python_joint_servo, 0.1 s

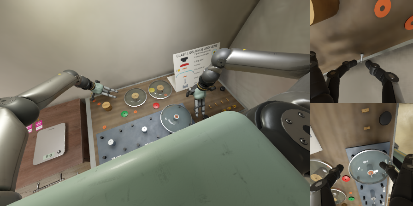R joints 91 86 -106 128 -74 -6 -43, 346 -380 157, 1 9 -100, -100 9 0, 90, tips 0 -54 145, 23 101 130, 0 53 147, -23 103 129. L joints 76 18 -107 43 -43 15 -9, 736 145 53, 26 -32 -91, 67 74 -8, 19, tips 0 19 145, 23 -103 129, 0 -18 146, -23 -102 129. Torso joints 819. Base. Camera 115 -27 732, 47 -20 -86, -38 -92 0
right.servo_j([1.595, 1.494, -1.855, 2.242, -1.297, -0.103, -0.759])
right.gripper.move(0.090)
right.move_thumb(0.000, -0.054, 0.145)
right.move_index(0.023, 0.101, 0.130)
right.move_middle(0.000, 0.053, 0.147)
right.move_ring(-0.023, 0.103, 0.129)
left.servo_j([1.332, 0.315, -1.860, 0.757, -0.750, 0.253, -0.151])
left.gripper.move(0.019)
left.move_thumb(0.000, 0.019, 0.145)
left.move_index(0.023, -0.103, 0.129)
left.move_middle(0.000, -0.018, 0.146)
left.move_ring(-0.023, -0.102, 0.129)
torso.move(0.819)
base.move(0.000, 0.000, 0.000)

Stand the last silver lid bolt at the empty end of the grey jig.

right.move_index(0.023, 0.103, 0.129)
right.move_middle(0.000, 0.053, 0.146)
right.move_ring(-0.023, 0.103, 0.128)
left.servo_j([1.306, 0.276, -1.872, 0.687, -0.730, 0.276, -0.165])
left.gripper.move(0.020)
left.move_thumb(0.000, 0.020, 0.145)
left.move_middle(0.000, -0.018, 0.147)
left.move_ring(-0.023, -0.103, 0.129)
